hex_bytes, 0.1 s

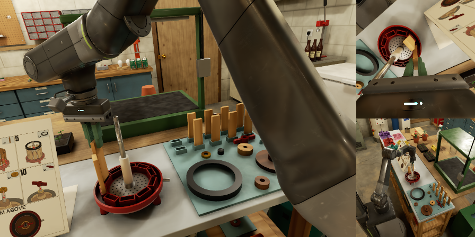R -247 283 508, 0 100 0, -99 0 15, 11. Base. Camera 471, -3 41 91, 100 7 0

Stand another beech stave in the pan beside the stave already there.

7FA7FD816800800800FFF800800800
